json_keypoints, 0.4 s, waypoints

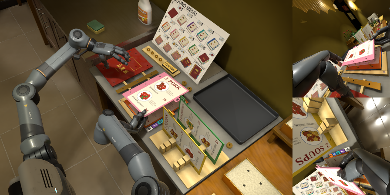R 523 232 101, 91 38 14, 21 -15 -97, 0, tips 17 40 123, 24 53 124, 6 53 124, -13 51 120. L 535 530 145, 37 -32 -87, -65 58 -49, 96, tips 17 13 122, 29 -106 123, 6 -107 125, -18 -107 121. Base. Camera 222 -327 1042, 30 53 -79, 87 -49 -1
{"right": {"points": [413.5, 186.3, 84.7, 521.1, 233.4, 110.9, 525.3, 230.5, 91.5], "thumb": [16.6, 39.6, 123.1], "index": [24.1, 53.3, 123.8], "middle": [5.6, 52.6, 123.9], "ring": [-13.0, 51.4, 120.3]}, "left": {"points": [490.6, 568.0, 249.5, 497.4, 563.4, 116.5, 573.1, 496.3, 173.3], "thumb": [16.9, 12.6, 122.0], "index": [29.1, -106.0, 123.5], "middle": [5.6, -106.9, 124.6], "ring": [-18.0, -107.0, 121.0]}, "base": [0.0, 0.0, 0.000]}

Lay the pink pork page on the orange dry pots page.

{"right": {"points": [415.5, 186.8, 57.8, 522.9, 232.4, 87.6, 527.6, 229.3, 68.4], "thumb": [24.0, 77.0, 101.9], "index": [22.1, 33.1, 113.5], "middle": [5.6, 41.5, 117.8], "ring": [-13.0, 48.6, 119.1]}, "left": {"points": [490.5, 567.8, 249.6, 497.3, 563.2, 116.6, 573.1, 496.1, 173.4], "thumb": [16.8, 12.6, 122.0]}}
